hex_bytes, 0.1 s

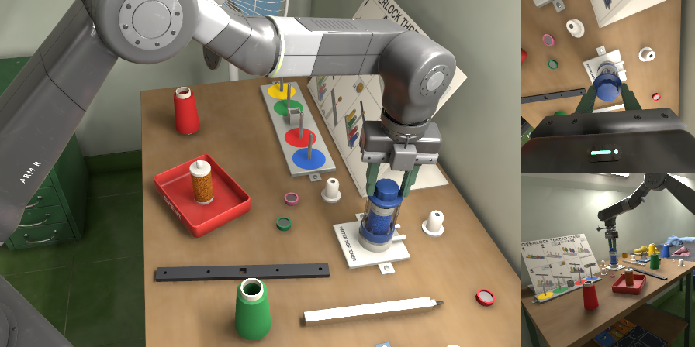R 207 559 569, 0 100 0, 100 0 -5, 46. Base. Camera 703, 0 68 73, 100 1 0

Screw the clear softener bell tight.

8077F88018037FD55B951800800800
